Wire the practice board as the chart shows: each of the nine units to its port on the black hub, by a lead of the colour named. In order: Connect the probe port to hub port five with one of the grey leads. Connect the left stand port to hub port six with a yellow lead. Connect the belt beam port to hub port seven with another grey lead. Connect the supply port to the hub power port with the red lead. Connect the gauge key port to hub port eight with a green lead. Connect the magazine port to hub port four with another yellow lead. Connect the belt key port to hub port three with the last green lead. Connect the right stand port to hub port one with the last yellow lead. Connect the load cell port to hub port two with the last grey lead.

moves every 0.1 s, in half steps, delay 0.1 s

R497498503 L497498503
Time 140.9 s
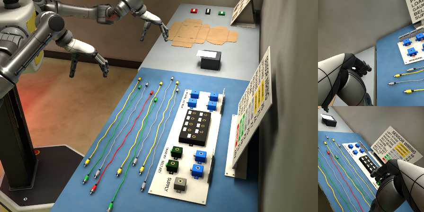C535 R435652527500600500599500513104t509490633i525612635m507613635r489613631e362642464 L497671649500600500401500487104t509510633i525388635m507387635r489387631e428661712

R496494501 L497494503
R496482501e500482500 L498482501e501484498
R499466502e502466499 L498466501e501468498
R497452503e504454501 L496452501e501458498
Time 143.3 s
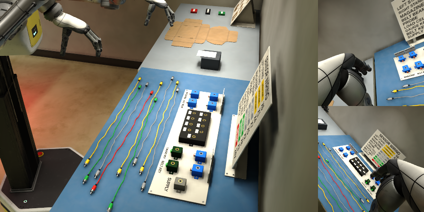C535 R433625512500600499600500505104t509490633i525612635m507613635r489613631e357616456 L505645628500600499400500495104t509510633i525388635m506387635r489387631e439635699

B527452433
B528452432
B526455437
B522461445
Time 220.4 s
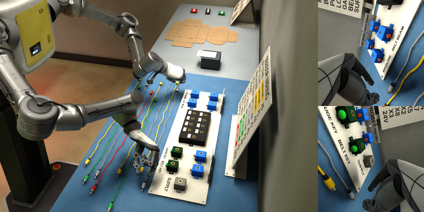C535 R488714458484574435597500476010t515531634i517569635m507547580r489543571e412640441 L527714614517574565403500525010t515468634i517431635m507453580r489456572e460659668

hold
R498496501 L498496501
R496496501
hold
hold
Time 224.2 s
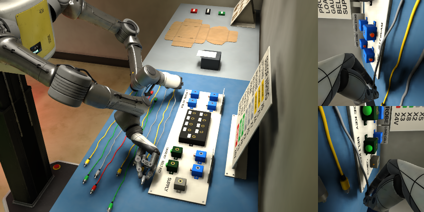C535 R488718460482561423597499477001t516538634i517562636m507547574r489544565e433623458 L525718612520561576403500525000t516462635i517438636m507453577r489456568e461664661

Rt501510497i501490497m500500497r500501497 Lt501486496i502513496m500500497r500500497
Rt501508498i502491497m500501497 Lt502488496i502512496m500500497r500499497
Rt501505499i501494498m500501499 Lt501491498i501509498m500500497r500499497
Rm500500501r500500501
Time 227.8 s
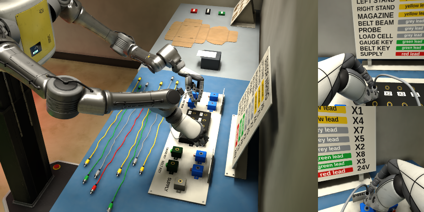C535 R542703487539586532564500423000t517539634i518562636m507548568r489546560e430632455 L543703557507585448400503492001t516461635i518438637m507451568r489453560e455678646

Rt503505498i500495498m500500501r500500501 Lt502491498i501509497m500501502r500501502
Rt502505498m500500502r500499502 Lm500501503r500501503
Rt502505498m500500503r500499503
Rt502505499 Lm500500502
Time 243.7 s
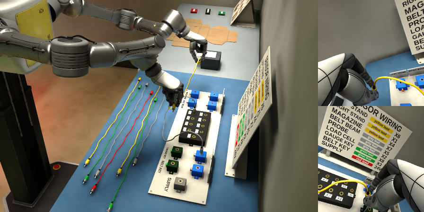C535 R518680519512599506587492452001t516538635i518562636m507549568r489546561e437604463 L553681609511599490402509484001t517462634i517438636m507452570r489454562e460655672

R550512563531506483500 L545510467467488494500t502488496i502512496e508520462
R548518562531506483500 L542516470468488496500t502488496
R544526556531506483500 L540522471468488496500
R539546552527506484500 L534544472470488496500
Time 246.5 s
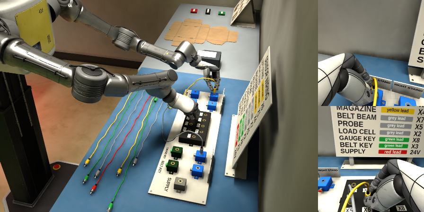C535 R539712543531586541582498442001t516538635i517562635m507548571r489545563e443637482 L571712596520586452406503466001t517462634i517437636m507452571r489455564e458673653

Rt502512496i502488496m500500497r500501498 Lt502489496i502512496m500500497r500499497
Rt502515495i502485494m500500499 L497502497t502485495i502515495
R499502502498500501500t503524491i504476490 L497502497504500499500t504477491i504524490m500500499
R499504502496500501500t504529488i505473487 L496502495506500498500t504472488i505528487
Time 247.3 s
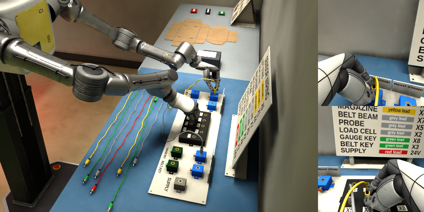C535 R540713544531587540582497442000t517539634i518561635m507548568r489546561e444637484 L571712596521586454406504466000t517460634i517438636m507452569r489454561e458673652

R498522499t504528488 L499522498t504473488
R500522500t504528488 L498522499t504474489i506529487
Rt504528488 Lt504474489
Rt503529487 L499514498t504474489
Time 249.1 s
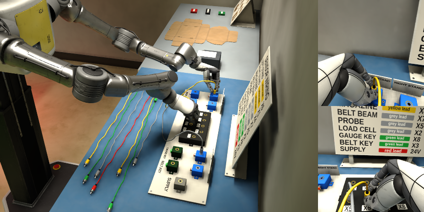C535 R539714543531587539581498442001t516538635i519562636m507548568r489546560e444638484 L571714596520587454406504466001t517462634i517437636m507451568r489453560e457673651

Rt500500499 Lt500500499i500499500
Rt500498499i499503499 Lt500502500i500497500
Rt499494499i498507499m500500502r500499503 L498496499t499506500i499492499m500501503r500501503
Rt499494500m500500505r500499506 Lt499507500i499493499m500501504r500503506
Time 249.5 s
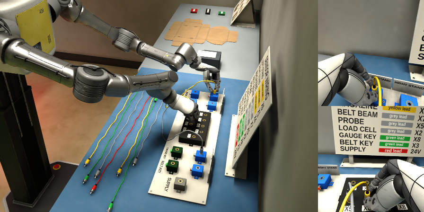C535 R539715543531587539582497442004t516535634i518563636m507548568r489546560e444637484 L571714596520587454406504466004t516464633i517436636m507451568r489453560e457673652

Rt500497500m500497506r500499506 Lt499505500i499496499m499502508r500503507
R496496499i499501501m499499507r500499506 L496494499t500501500m499501504r500502507
R492486494t500501500m499501505r500499505 L493486504i500501500m500502505r500501505
R489472489m499501505r500498504 L492474510m500501504r500500504
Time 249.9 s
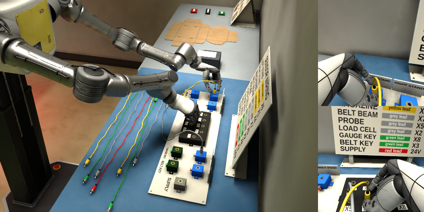C535 R539714543531587539582497442011t515531634i516570635m507546574r489545566e444637483 L571714596520587454406504466012t515470634i516429635m507453574r489456567e457673652

R484456486m500500502r500499503 L490456515
R482444480498500501500m500500502 L486442518502502501500
R477432477491496505500m500500502 L483432521513504501500t500500501m500499502
R473428476482494511500 L479428522521508502500e517456533
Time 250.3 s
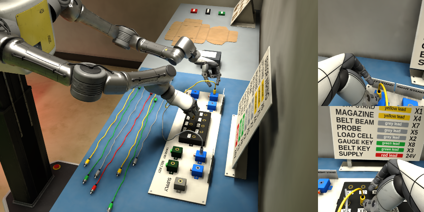C535 R537706540531587539581497442011t515531634i516570636m507547578r489543571e443632477 L570705599520587455406504466011t515469634i516430635m507454578r489456571e457671657

R470438473475494513500 L473440524528512503500e518452535
R467454472471492514500 L472454526532514504500m500499501
R462468467469492517500 L468470525532514504500
R457476464471492516500 L464476528532514504500
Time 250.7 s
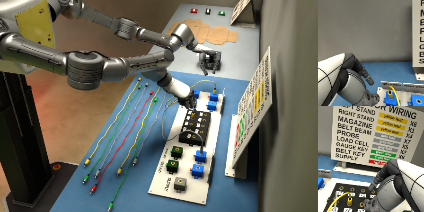C535 R531693534522594524584494446010t515531634i516570636m507547580r489543571e443618473 L565693605516594471404509475011t515469635i516430635m507453579r489456571e459663665

R450482462471492516500 L458482530534514503500
R447486457469492517500 L455486533534514503500
R444492453469492517500 L450490536532514504500
R441496450469494517500 L448494539532512504500
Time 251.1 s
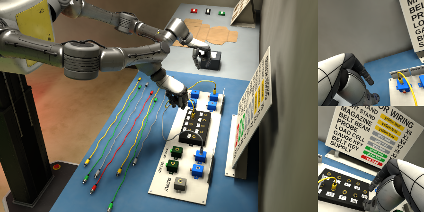C535 R520690525511599504588493453010t515531634i516570636m507547580r489543571e442609470 L556690613513599494402512487011t515469635i516430635m507453580r489456571e458658673

R438498448469492517500 L447498541534512503500
R436502447469492517500 L446502544534514503500e485476537
R433504446471494516500 L444504544534514503500e483476538
R433508444471494516500 L442508545532512504500e483480536
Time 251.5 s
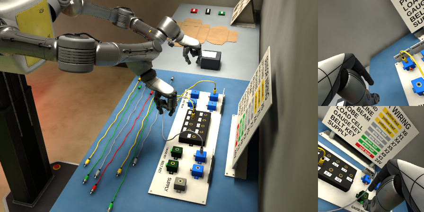C535 R507690513500598482591493460010t515531634i516570636m507547580r489543571e440602467 L545689624512598517401513500011t515469635i516430635m507453580r489456571e455653682

R435512445469492517500 L442512545533512506500
R435514445469492515500 L444514544535514505500
R438522447469494515500 L445522542534514503500
R441530452469494517500 L448528539532512504500
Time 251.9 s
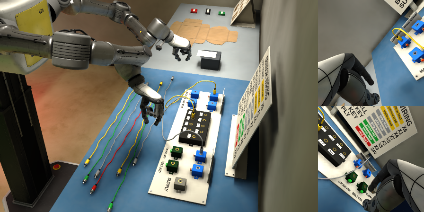C535 R493692501492592462594494466010t515531634i516570636m507547580r489543571e437599464 L533692634513591539401509513011t515469635i516430635m507453580r489456571e449649691

R447540458469494517500 L455540533532512504500
R455552465471494514500 L462552527532512504500
R470566475476494513500 L474564518526510503500
R482572486484496509500e517562524 L486566508517506502500
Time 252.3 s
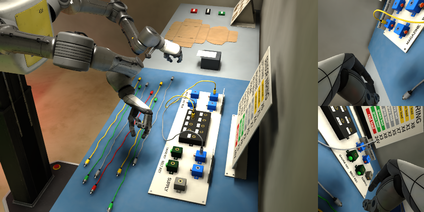C535 R481700491485580442596498471010t515531634i516570636m507547580r489543571e439602466 L523700643516579558403503524011t515469635i516430635m507453580r489456571e445650695

R490560492491498505500 L492558502508502500500e498524486
R495542495 L494542500
R496522499 L496520499502500499500
L496506499
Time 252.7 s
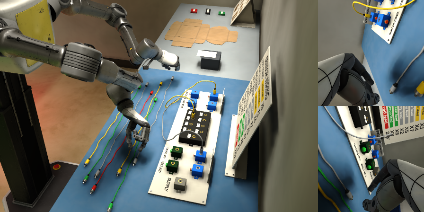C535 R479713489482574435596500473010t515531634i516570636m507547580r489543571e442612470 L522713645518575564403500526011t515469635i516430635m507453580r489456571e443655693

hold
hold
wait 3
L499496498
hold
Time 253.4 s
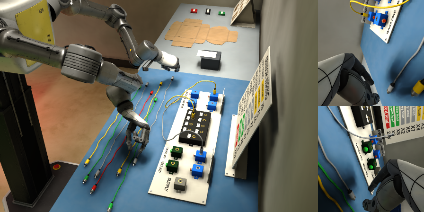C535 R479714489482574436596500474010t515531634i516570636m507547580r489543571e442613470 L522714645517574565403500526011t515469635i516430635m507453580r489456571e443656692

hold
L498498499
hold
R498506499494500502500t500502500i500498499 L497506497504500499500t500498500i500502500
R498518501486500504500t500504499i501493498 L496518495514502496500t501493498i501505499r500500499
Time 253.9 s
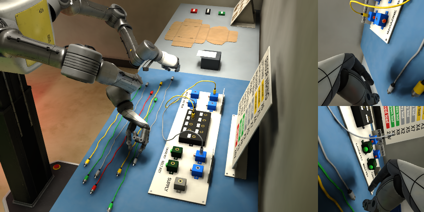C535 R479714489482574435596500473010t515531634i516570636m507547580r489543571e442613470 L522714645518574565403500526011t515469635i516430635m507453580r489456571e443656692

R501528502479500506500t500500501i500498500 L497526497523502494500t500498500i500501500r500501500
R501530502472500505500t500501500i500499500 L496528495527500493500t500496499i500503499
R501530502471500506500t500508498i501493498m500500498r500500498 L496530495529500492500t501491498i501508498m500500497r500500498
R499530502471498508500t500502500i500499500m500501500r499500500 L495530495529500492500t500499500i499500500m499500500r500499500
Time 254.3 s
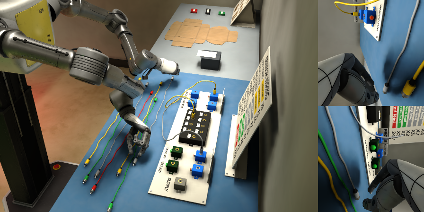C535 R479720489479561424596500473007t516533634i517566635m507547580r489543571e445620479 L522719644521561576404500527005t516464634i517433635m507453580r489457571e445661687

R499530502479498506500t500499501i500503501m500500501r500500501 L495528495521500494500t499504501i499497501
R498528501490500503500r500500501 L495526497511500495500m500500502r500500502
R498520499 L497522497
R501512498t500499500 L498512499500500500500
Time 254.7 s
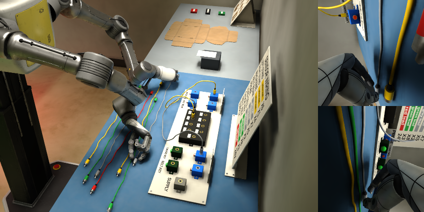C535 R480726489477550416596500473007t516534635i517567636m507547581r489543571e447629489 L522725644523550584404500527007t516466634i517433635m507453580r489456571e446667681

R503508497 L498506499
R503504497 L498502499
R503504497 L498502499
Rt500502499 L498502499
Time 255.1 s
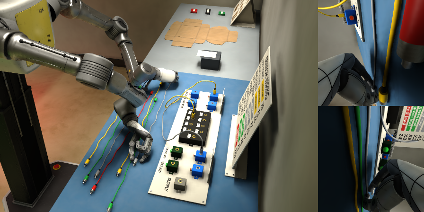C535 R481727489477550416596500473010t515531635i517567636m507547581r489543571e447631490 L522727644523550583404500527008t516467634i516433635m507453580r489457572e445668680

R499504498t501504499 L498502499
Rt501505499
Rt501506499i499500500
Rt501507499
hold
Ri500496500 Lt501495500i500503500
Rt501506499i501494500 Lt501494500i500504500
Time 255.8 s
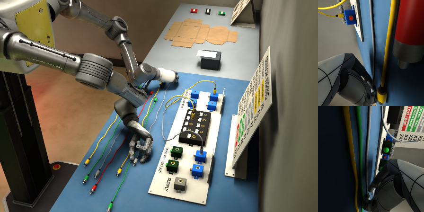C535 R481727489477550416596501474011t515530635i516567636m507547581r489543571e447631490 L522727644523550583404500527008t516467634i516432635m507453580r489457572e445669680

R499502498t501503499i501494500
Ri501494500 Lt502492499i501505500
Ri501494500 L500500500t502492499i501505500
R498500499i501493499 Lt502491499i501506500
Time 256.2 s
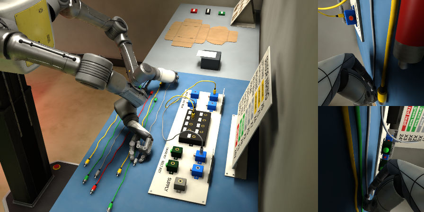C535 R481727489477550416596501474008t515530635i517561636m507547581r489543571e447631490 L522727644523550584404500527004t516464635i517436636m507453580r489457572e445669680

R498498499t500502500i501492499 L498496501t500496499i500503499e506494500
R498490499i501492498 L498488501t501492497i501507497m500500499r500500499
R496476501506500498500t500504499i501495498m500500499 L498472499494500502500t501488496i502511496m500500496r500500497
R497458503513500494500t501509498i501493497m500500497r500500498 L496454493486500504500t501490497i502509497
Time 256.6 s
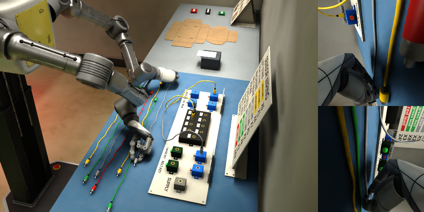C535 R481726489477550417596500474005t515530635i518555636m507547581r489543571e447630490 L522726644523551583404500527001t516462635i517437636m507453580r489457571e446668680

R498444507523500492500t501509498i501495498m500500496r500500497e493448452 L493444489477500506500t501494498i501506498r500500497
R499438513531500492500t501509498i501496499r500500497 L491438484469500508500t501493498i501507498m500500497r500500497
R501450512527500493500t501511498m500500497r500500497 L494448485475500507500t501492498i501508498m500500497r500500497
R502476506t501512497i501495498m500500497r500500497 L498474492488500503500t501490497i501509497m500500497r500500497
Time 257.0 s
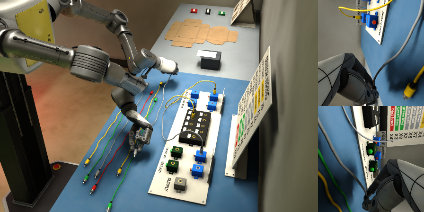C535 R482715491481566427597499474004t515530635i518554635m507547577r489544568e446619480 L521715641520566572404500527001t516462635i517437636m507453575r489456567e445661686

Rt501509498m500500497r500500497 L499494498t501489497i501510497m500500497r500499497
R499500498t500505499i500494498m500500497r500500497 Lt501493498i501507498m500500497r500499497
Rm500500497r500501498 Lt501494498i501506498
Rm500501498 Lr500499499
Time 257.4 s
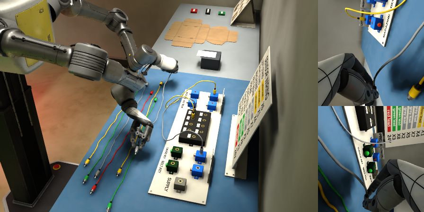C535 R482714492481568429597499474003t515532635i518557636m507547573r489544565e445616478 L521714641519568570404500527001t516462635i517437636m507452572r489456563e445660688

Lr500499500
R495500497 L496498499t501493498m500500501r500500501
hold
hold
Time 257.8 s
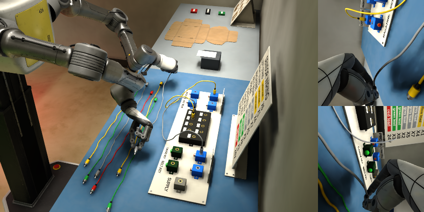C535 R482714492481568429597499474004t515531635i518556636m507548571r489544564e445616478 L521714641520568570404500527001t516462635i517437636m507452572r489455563e445660688

R498498499502500499500
hold
R498494499 L498492499
R498470499504502499500 L498470499496498499500e506482507
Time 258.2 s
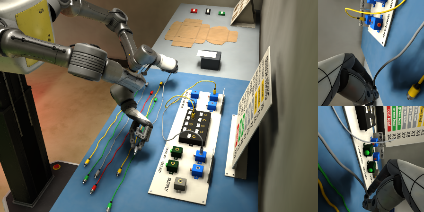C535 R482714492481568429597500474004t515531635i518556636m507548571r489544564e445615477 L521714641519568570404500527001t516462635i517437636m507452572r489455564e445660688

R499442498509502495500 L498442499490498501500
R502418499516504491500t500506498i501493497m500500501 L498416494482496501500
R504406501524506489500t500506498 L501402489473494501500
R512412507530508488500t500508498i501493497m500500499r500501500 L505410482468494503500t501491498i501508498m500500499e509460516
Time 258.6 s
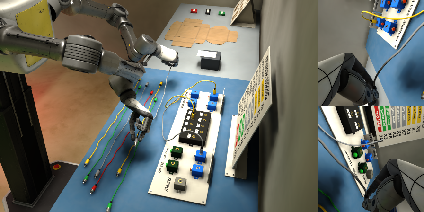C535 R483701492483575436596498472004t515531635i518555635m507548572r489544564e443606472 L521701640518575563403502525001t516462635i517437636m507452572r489455564e446654691

R522426513534508487500t500509498i501492497r500501499 L510426475466494503500t501490497i501509497m500500498r500499499
R532444518533508485500t501510498i502491497m500500497r500501498 L514442467464492504500t501489497i502510497m500499497r500499498
R537456523533508485500t501511497i502489496r500501497 L517454462463492502500t500493498i501507498
R543466528533508485500t501510498i502490497m500501498 L519464455465492501500t500494498i501506498m499500500
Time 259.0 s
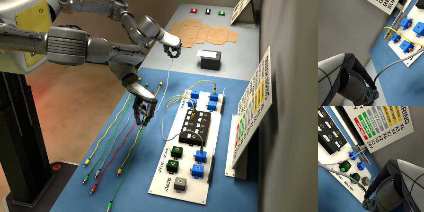C535 R489687497489590457594495465004t515532634i518556635m507548570r489546562e436595462 L523686633513590542402506519001t517462635i517437636m507452570r489454563e447648694

R548472531533508485500t500511498i501489496m500501498 L520472453465492501500m500501502r500500501
R551480534533508485500t501512497i502488495 L521478447463494502500
R553484535533508485500t501512497 L522484444463494502500t501493498
R556490539535508482500t501512496 L523488440463492502500t501493498r500501501
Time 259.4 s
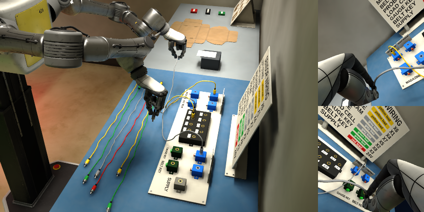C535 R500682505497598481591494458004t515532635i518555635m507549568r489546561e434595459 L528681621510598516401508511001t516462634i517437636m507453571r489454563e449650690

R559494540535508482500t501512497 L522490438463492502500t501493498e517524464
R561498541535508482500t500512497 L524494435465494501500t501492498i501508498e515524465
R562500543533508483500t500512497 L524498437465494501500t501491497i502509497m500499499r500499499
R562506543533508483500t500512497 L524504437463492502500t501489497i502510497m500499498r500499498
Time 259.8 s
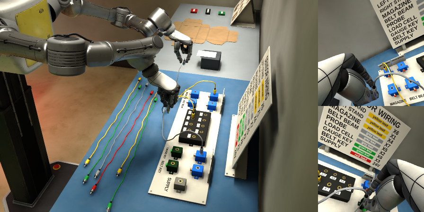C535 R514681515509599506587495451004t515532634i519555635m507549568r489546561e435601460 L534680606507599490400507504001t516462634i517437636m507453571r489455564e453655683

R562510543535506482500t500512497 L524510435463492500500t501488497i502511496m500499497
R559518542535506482500t501512497 L522516438463494500500t501487497i501512496r500499498
R555528541535508482500t501512497 L521524440465494501500t501487496
R551544536531508483500t501512497 L519542447467492501500t501487496
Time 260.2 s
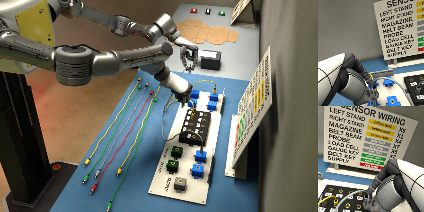C535 R529683526521593529584499446004t515532634i519555635m507549568r489546561e438610463 L540683592506593463400505497001t517461635i517438636m507451569r489454561e454664674

R544560532527506484500t501512497 L515560455471492500500t501488496r500500499
R527572522518504489500t501512497 L509570471481496499500
R509572510 L502570485
R499560504 L496558495t501488496m500500499
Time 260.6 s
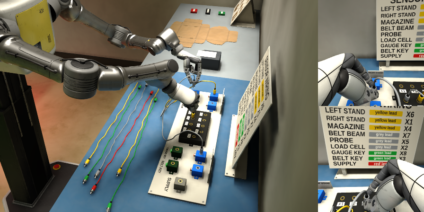C535 R538696532529586543582501442004t515532634i519555635m507549568r489546561e440624469 L543696583507585448400503492001t517461635i517437636m507451568r489454560e450674666

R496544501 L496542499t501488496
R496522501t501510497i501490496 L496522499t501492497i502509497
Rt500507499i500494498 Lt500495498i501506498m500500501r500500501
Rt500505499i500495498m500499502r500500501 L498498501t500494499m500501503r500501502
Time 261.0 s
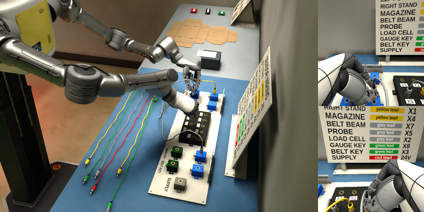C535 R538704533530585543582501442004t515532634i518555635m507549568r489546561e440630471 L543704582507585448400504492001t517462634i517438636m507451568r489454560e447679664

Rm500499503r500499502 Lr500501503
Rm500499503 Lt501493498m499501503
Rm500500502r500499502
hold
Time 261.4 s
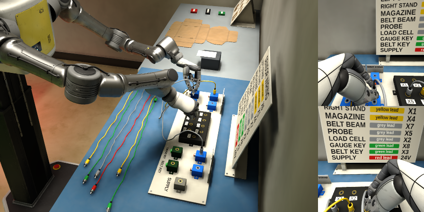C535 R538704532530585543582500442004t515531635i518556635m507548571r489545563e440630471 L543704583507585448400504492001t516462635i517437636m507453571r489455563e447679664

L498498501
R498496501
hold
hold
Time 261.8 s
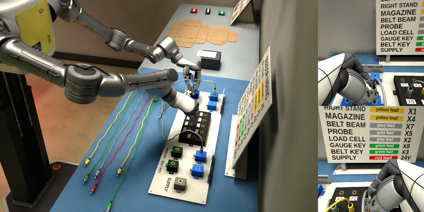C535 R538704533530585543582500442004t515531635i518556635m507548571r489545563e440630472 L543704583507585448400504492001t516462634i517437636m507453572r489455563e447679664

hold
R498506499502500506500 L498504499501500502500e508494498
R499514496504500514500 L498512499502500501500
R501518498504500515500 L498518499502500501500
R499518498506500513500 L497520497502500501500
